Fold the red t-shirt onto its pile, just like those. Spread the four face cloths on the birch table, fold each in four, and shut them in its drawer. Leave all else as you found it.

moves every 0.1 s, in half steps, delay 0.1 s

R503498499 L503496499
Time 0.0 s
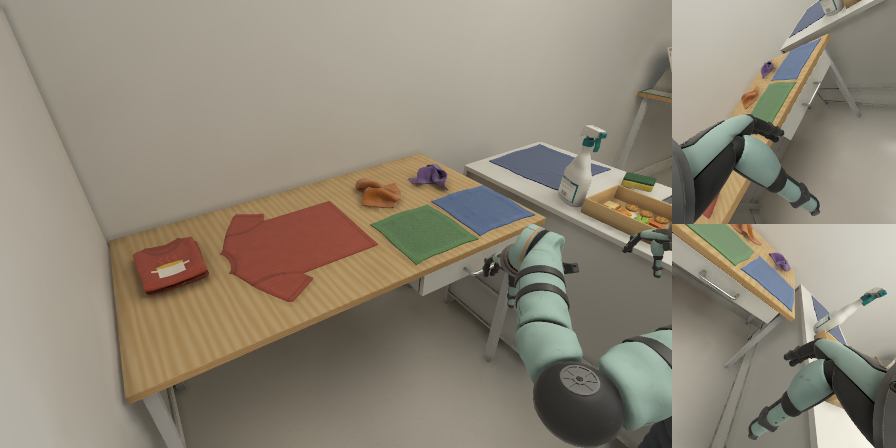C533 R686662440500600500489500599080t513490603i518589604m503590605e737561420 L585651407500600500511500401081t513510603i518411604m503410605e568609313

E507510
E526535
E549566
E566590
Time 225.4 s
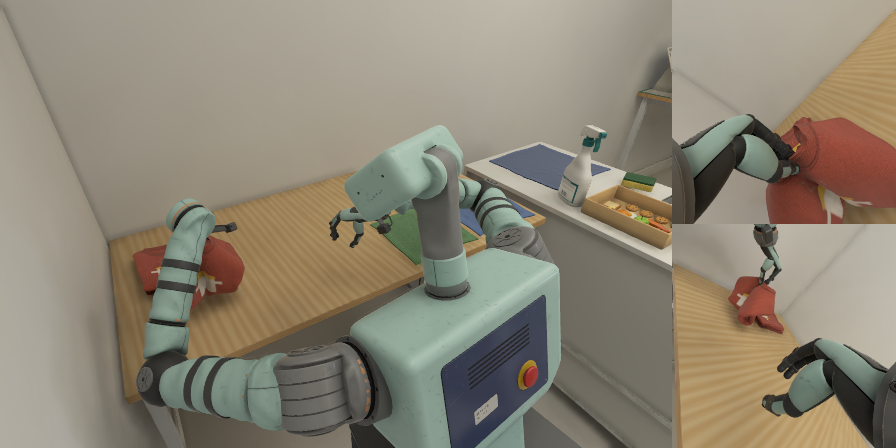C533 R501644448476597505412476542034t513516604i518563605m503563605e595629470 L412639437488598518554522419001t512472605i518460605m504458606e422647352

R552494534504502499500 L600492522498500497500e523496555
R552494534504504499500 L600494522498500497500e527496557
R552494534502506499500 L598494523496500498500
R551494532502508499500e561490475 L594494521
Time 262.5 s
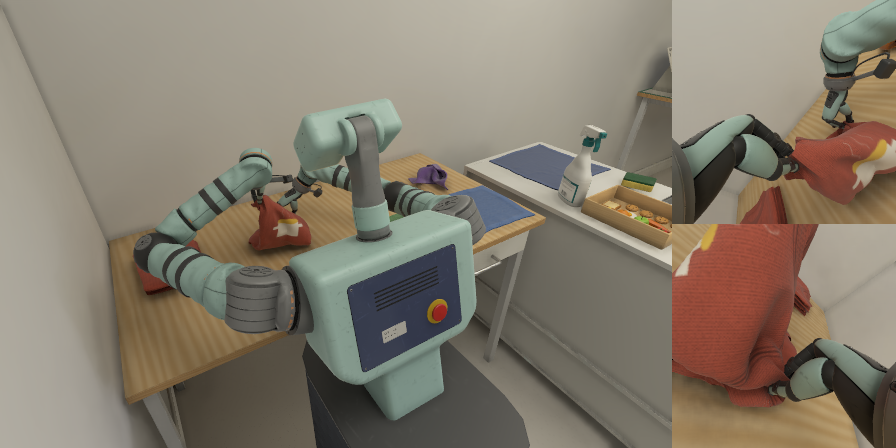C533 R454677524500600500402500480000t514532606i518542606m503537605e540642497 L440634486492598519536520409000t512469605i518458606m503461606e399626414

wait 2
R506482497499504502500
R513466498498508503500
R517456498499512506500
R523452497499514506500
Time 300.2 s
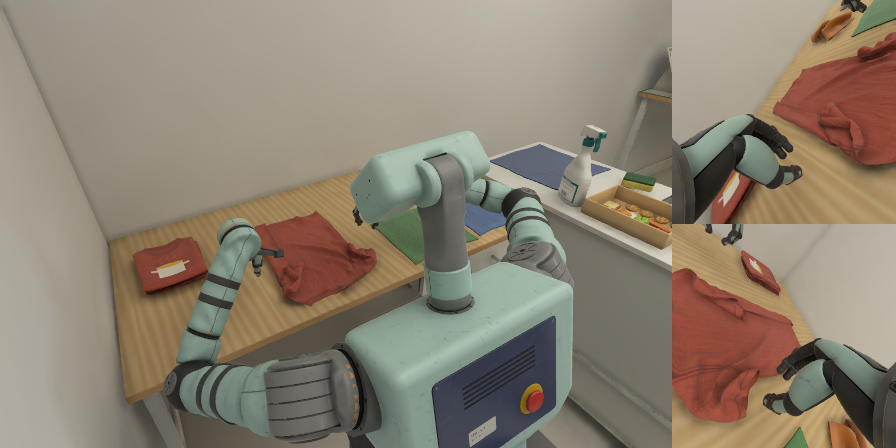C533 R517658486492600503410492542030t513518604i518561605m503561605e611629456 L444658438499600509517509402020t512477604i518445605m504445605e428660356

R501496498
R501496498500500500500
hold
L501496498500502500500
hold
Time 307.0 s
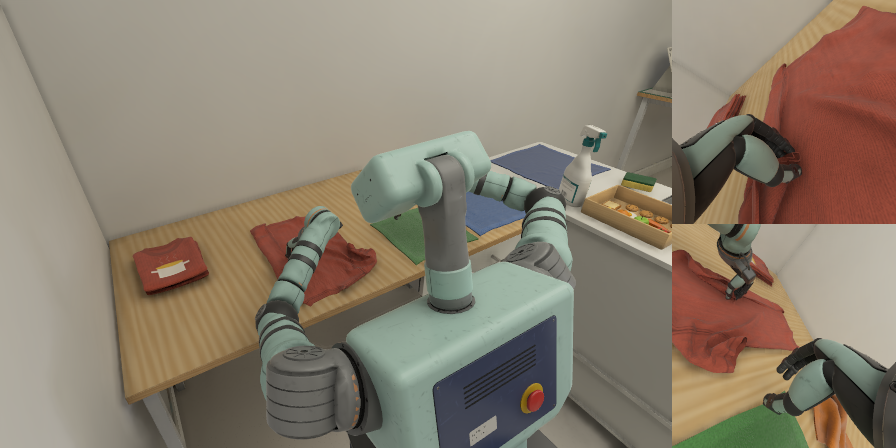C533 R534657496492600504410491543030t513518604i518561605m503561605e623626451 L467682472500600500586500449012t513475605i518451606m504450606e464656390

Lt500495500i500506500m500506500
Lt500495500i500506499m500506500
Lt500495500i500507499m500506500
Lt500494500i500506498m500506499
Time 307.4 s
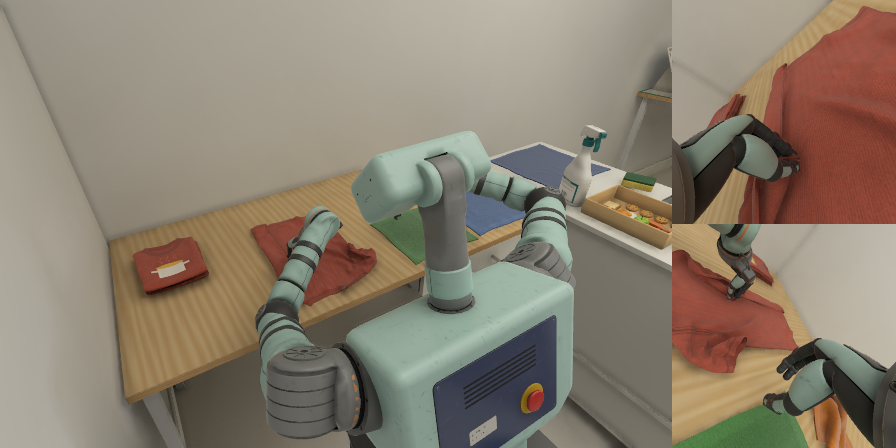C533 R534657496492600504410491543030t513518604i518561605m503561605e623626451 L467682472500600500586500449001t513470605i518457606m504456606e464656390

Lt500493499m500506499
Lt500495499i499503499m500502499
Lt502481493i498511495m500507496
Lt504469485i497519490m501511493
Lt506462478i496525485m501514491
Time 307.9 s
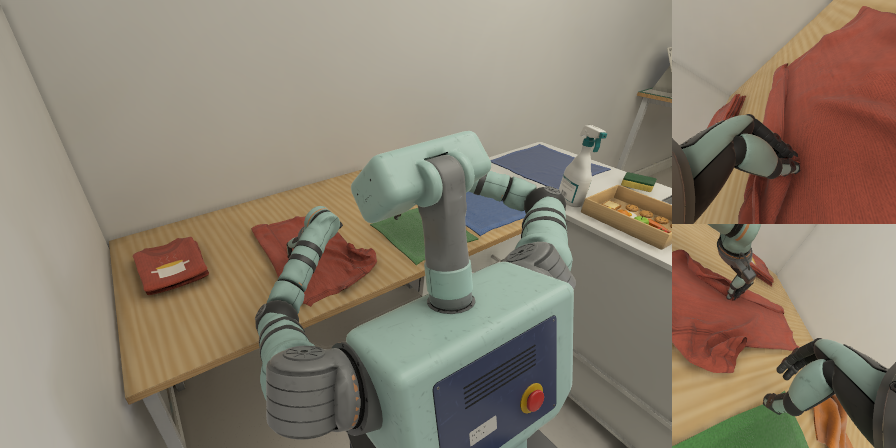C533 R534657496492600504410491543030t513518604i518561605m503561605e623626451 L467682472500600500586500449000t512470606i518458605m503458606e464656390

hold
Lt506463479m502513492
hold
Lm501514492
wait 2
L502488497500504500500
L503480495500510500500
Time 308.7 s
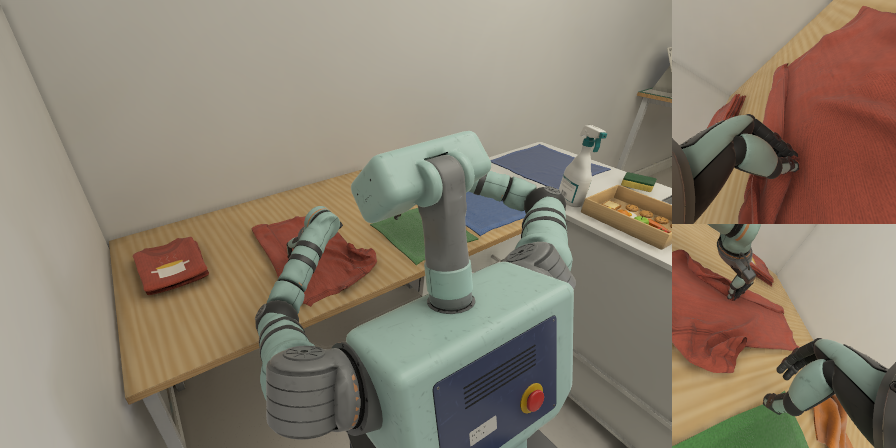C533 R534657496492600504410491543030t513518604i518561605m503561605e623626451 L467682472500600500586500449000t512468605i518458605m504459606e464656390

L503476495502512501500
L506474494503514499500
L506474494501514498500
L505478496500510500500
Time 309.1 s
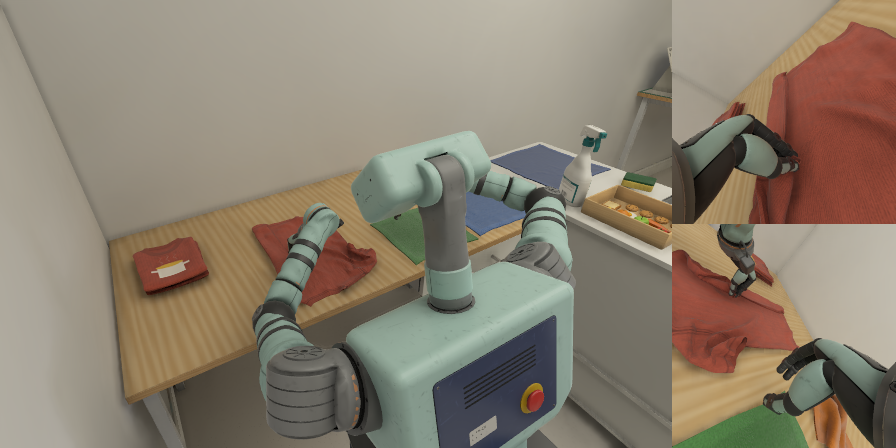C533 R534657496492600504410491543030t513518604i518561605m503561605e623626451 L468677472500600501581501442000t512468605i518458605m504459606e462656390

L502486497500506500500
hold
hold
hold
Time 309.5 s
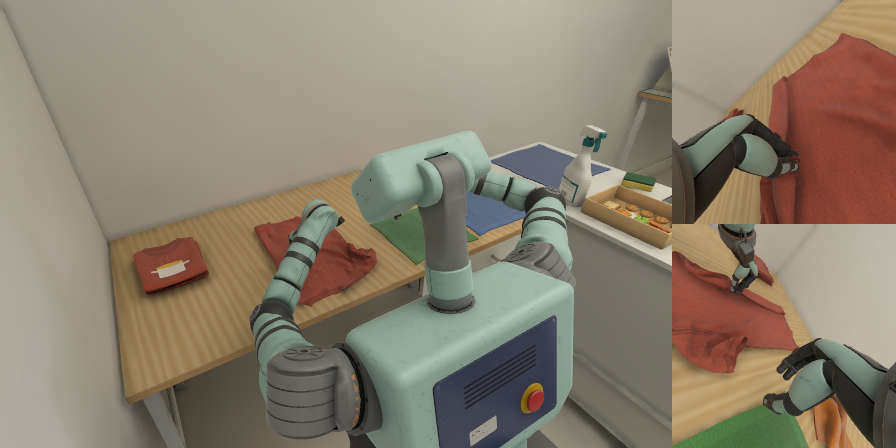C533 R534657496492600504410491543030t513518604i518561605m503561605e623626451 L468675471500600501578500438000t512468605i518458605m504459606e461655390

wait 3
L508496498500508500500
L515496497500518500500
L521496496500526500500
L524496495498530499500
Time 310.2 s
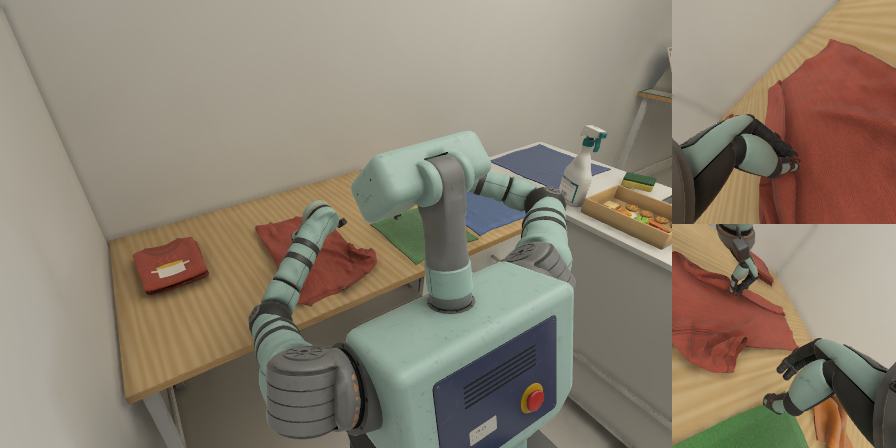C533 R534657496492600504410491543030t513518604i518561605m503561605e623626451 L471675471500600500572500431000t512468605i518458605m504459606e460656389

L525496496498532499500e483494497
L525496496500534500500
L528496495500536500500
L527500492500538500500
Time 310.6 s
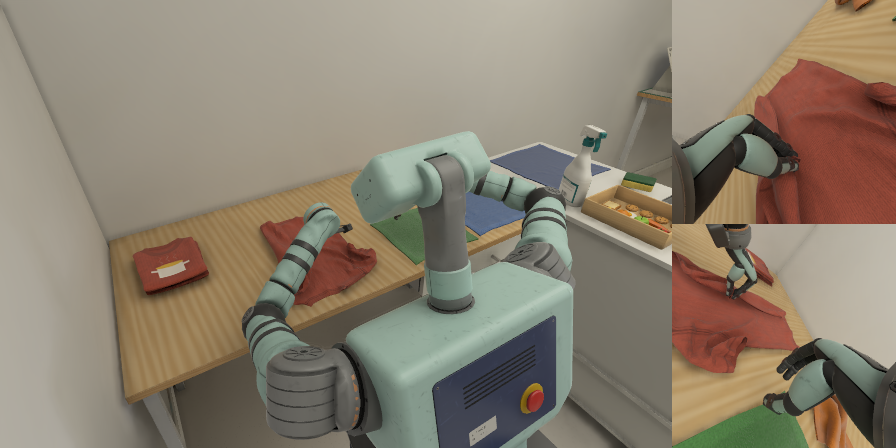C533 R534657496492600504410491543030t513518604i518561605m503561605e623626451 L476675471500600500552500415000t512468605i518458605m504459606e457656388

L527502492501536498500
L525506493501534498500
L523508492500534500500
R499498497 L521508491500532500500
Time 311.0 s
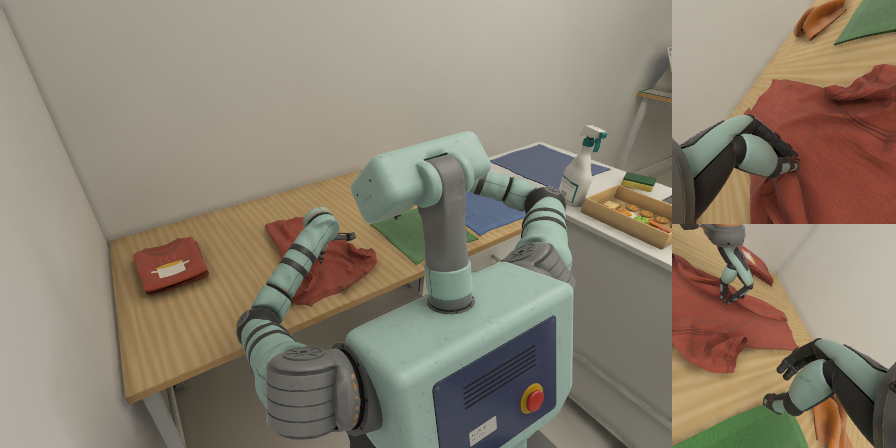C533 R534657496492600504410491543030t513518604i518561605m503561605e623626451 L482677470499600500527500404000t512468605i518458605m504459606e454657386

L517508494501526498500
L515506494501520498500
L507502495500512500500
hold
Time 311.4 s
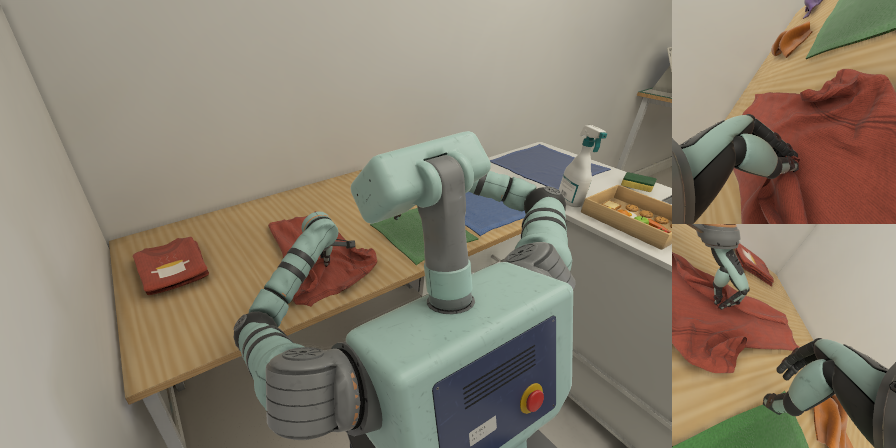C533 R534657496492600504410491543030t513518604i518561605m503561605e623626451 L486679469500600500508500400000t512468605i518459605m504459606e453658384

hold
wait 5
L500498496t505465480i496524486m501513492
Lt504476488i498514492m500505495
L499498497t502497497i499494500m500491500
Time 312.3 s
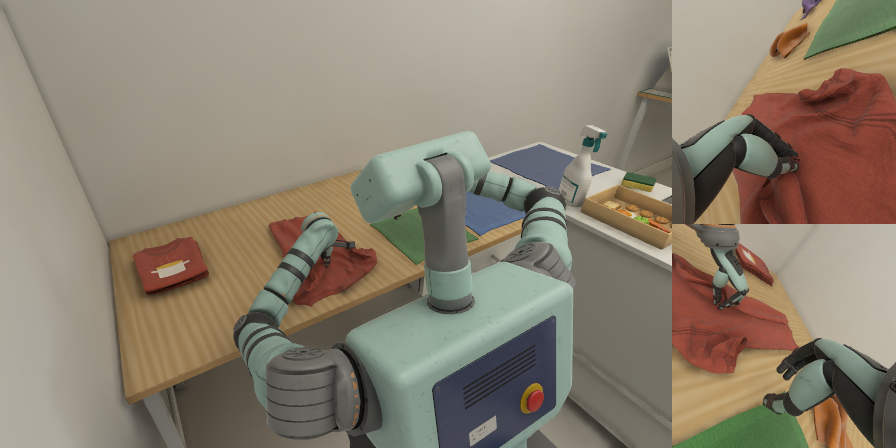C533 R534657496492600504410491543030t513518604i518561605m503561605e623626451 L486679469500600500508500400000t512468605i518459605m503459606e453658384

L499498497t501511500i499488500m500487500
L499498497t502514500i500483500m501484500
Lt501515500i500484499m501488499
Lt500507500i500492500m500494500
